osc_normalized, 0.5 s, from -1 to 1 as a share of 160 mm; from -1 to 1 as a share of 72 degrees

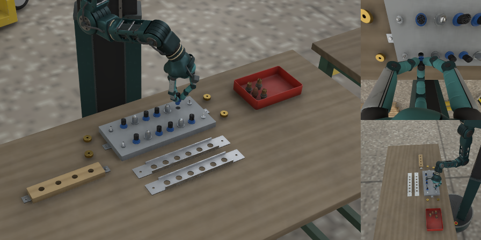R 222 227 71, 0 0 -100, -6 -100 0, 11, tips 0 -12 153, 12 7 152, -13 8 152. Base. Camera 1784 60 1229, -77 9 -63, 8 100 4

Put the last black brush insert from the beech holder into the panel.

[0.000, 0.001, -0.026, 0.000, 0.000, 0.000, 1.00, 0.000, 0.000, 0.000, 0.000, 0.000, 0.000, 0.000, 0.000, 0.000, 0.000, 0.000, 0.000]
